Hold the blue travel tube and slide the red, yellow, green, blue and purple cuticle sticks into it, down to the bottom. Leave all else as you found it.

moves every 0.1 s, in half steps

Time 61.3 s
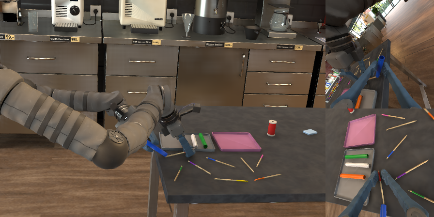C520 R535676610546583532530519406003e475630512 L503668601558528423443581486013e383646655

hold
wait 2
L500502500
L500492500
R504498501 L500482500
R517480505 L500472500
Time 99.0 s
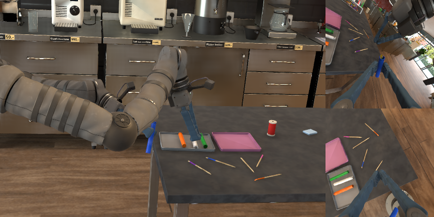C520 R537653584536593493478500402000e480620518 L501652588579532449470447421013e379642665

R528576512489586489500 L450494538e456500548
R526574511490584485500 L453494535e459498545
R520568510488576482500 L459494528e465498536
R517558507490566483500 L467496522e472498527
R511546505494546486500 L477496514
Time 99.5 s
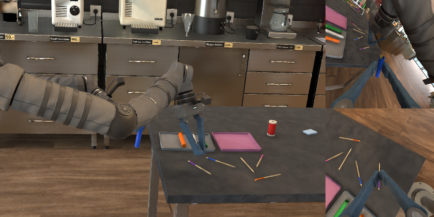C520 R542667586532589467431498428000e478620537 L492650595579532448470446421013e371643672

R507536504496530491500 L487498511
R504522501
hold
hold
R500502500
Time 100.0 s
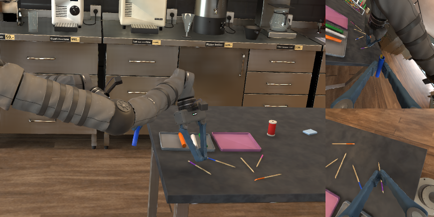C520 R543671586531587461422500438000e477620543 L491650596579532448470446421013e369642674

hold
hold
R500512500
R500522500
R500530500
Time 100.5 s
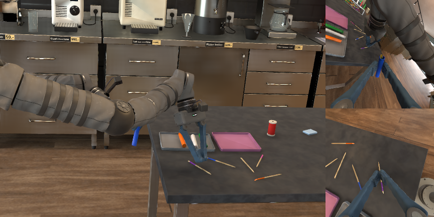C520 R543673586531587461422500438000e477621543 L491650596579532448470446421013e369642674

R500530500
R500524500
R500520500
R500512500
R498508499
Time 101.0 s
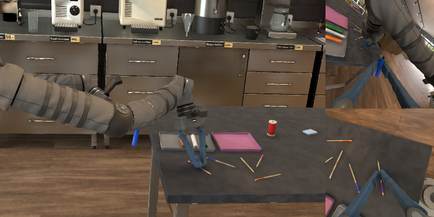C520 R543677587531587461422500438000e476622543 L491650596579532448470446421013e369642674

R493508494
R485506486
R476506473500500500500
R469508462
R462508456
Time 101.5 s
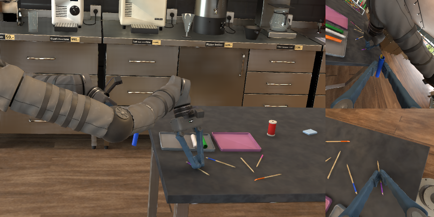C520 R541677584532587462422501437000e476625538 L491650596579532448470446421013e369642674

R461508454 L500500500
R462508456
R469508462
R477508471
R485506479
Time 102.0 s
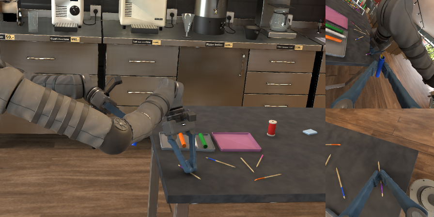C520 R534677577532587462422501437000e477628527 L491650596579532448470446421013e369642674

R491504489
R495500495
R497490497
R499480498
R501478498
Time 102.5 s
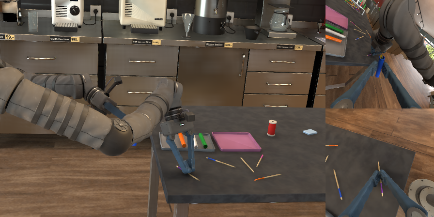C520 R533676575531587461422500438000e477627526 L491650596579532448470446421013e369642674

hold
hold
hold
hold
hold
R507484506500498500500e507484504
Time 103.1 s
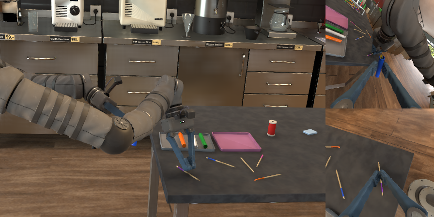C520 R533674575531587461422500438000e477626526 L491650596579532448470446421013e369642674

R515468513500494500500e512468508
R536454527500482500500e514464518
R557454541500470500500
R581464558502456501500
R599474571501448498500
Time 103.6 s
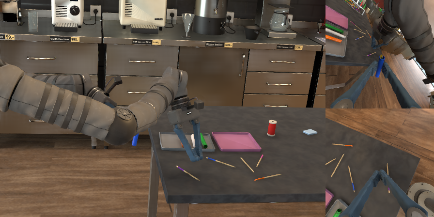C520 R541667581535587465430500428000e479621530 L491650596579532448470446421013e369642674

R610490576501442496500
R613504579500438494500
R602516572498440491500
R585524559498448491500
R559526541498462491500
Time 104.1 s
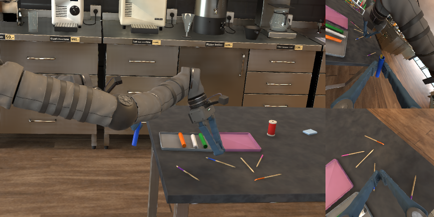C520 R560668595546586480461499408000e479616542 L491650596579532448470446421013e369643674

R537526525500474494500
hold
R509512507
hold
hold
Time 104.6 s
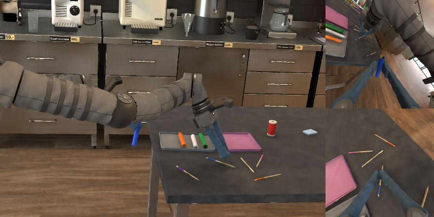C520 R565671598550585485472500404000e478616544 L491650596579532448470446421013e369642674

hold
hold
R500512500
R500522500
R498530499
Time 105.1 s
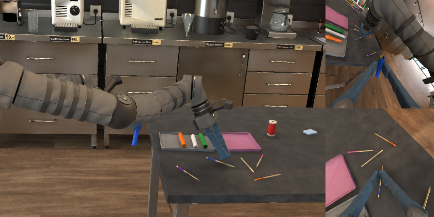C520 R565673598551585485472500404000e478617544 L491650596579532448470446421013e369642674

R500530500
R500524500
R500520500
hold
R498510499
